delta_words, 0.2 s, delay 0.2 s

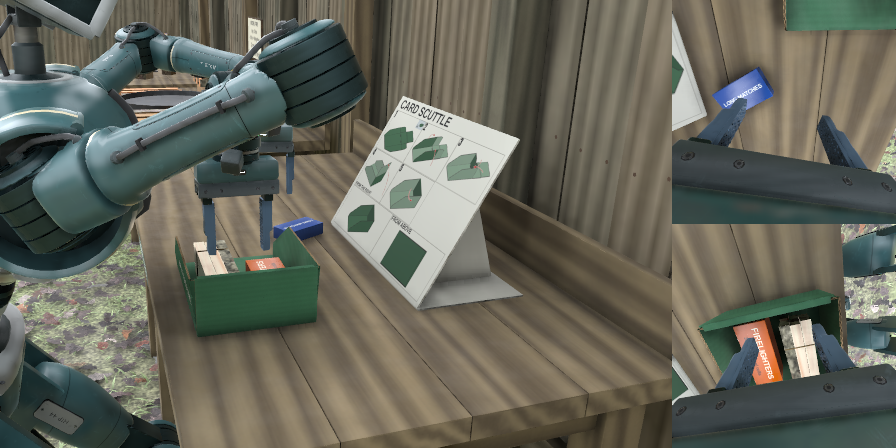R -130 349 907, 2 100 -7, -95 0 -31, 65. L -129 368 1257, 1 100 -1, -100 1 -8, 86. Base. Camera 474, 1 33 94, 100 -3 0

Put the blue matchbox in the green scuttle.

R left 19 up 13 near 37 tipaway 4 tipleft 2 L right 24 down 19 away 9 cw 18 B500500500
